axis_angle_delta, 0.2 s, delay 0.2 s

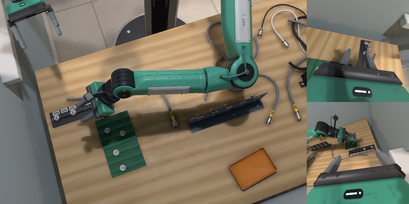R 470 -291 247, 70 50 -50, 51 -85 -14, 110. L 652 -132 119, 41 -65 -64, -84 -54 1, 44. Camera 842 155 1037, -29 -6 -96, -21 98 0

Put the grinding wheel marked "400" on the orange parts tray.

right position: 0.0 0.0 0.0; rotation: -0.20 -0.89 0.42 0.1
left position: 1.0 -8.6 -3.3; rotation: 0.59 0.24 0.77 5.3
